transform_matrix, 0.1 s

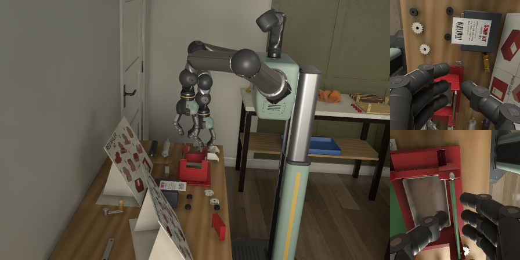R 345 45 153, -12 1 -99, -99 1 12, 14, tips 0 -17 145, 23 15 147, 0 15 146, -23 15 147. L 436 302 307, -1 -1 -100, 100 0 -1, 14, tips 0 17 145, 23 -15 146, 0 -15 146, -23 -15 146. Base. Camera 385 1876 909, 1 -94 -35, -100 -3 6
right matrix: -0.007 -0.993 -0.118 0.345 -1.000 0.006 0.005 0.045 -0.004 0.118 -0.993 0.153; gripper: 0.014; thumb: 0.000 -0.017 0.145; index: 0.023 0.015 0.147; middle: 0.000 0.015 0.146; ring: -0.023 0.015 0.147
left matrix: 0.002 1.000 -0.005 0.436 1.000 -0.002 -0.009 0.302 -0.009 -0.005 -1.000 0.307; gripper: 0.014; thumb: 0.000 0.017 0.145; index: 0.023 -0.015 0.146; middle: 0.000 -0.015 0.146; ring: -0.023 -0.015 0.146
base: 0.000 0.000 0.000

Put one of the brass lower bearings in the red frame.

right matrix: -0.024 -0.997 -0.080 0.365 -1.000 0.024 0.000 0.019 0.002 0.080 -0.997 0.169; gripper: 0.025; thumb: 0.000 -0.023 0.145; index: 0.023 0.021 0.147; middle: 0.000 0.021 0.146; ring: -0.023 0.021 0.147
left matrix: 0.002 1.000 -0.004 0.436 1.000 -0.002 -0.008 0.301 -0.008 -0.004 -1.000 0.307
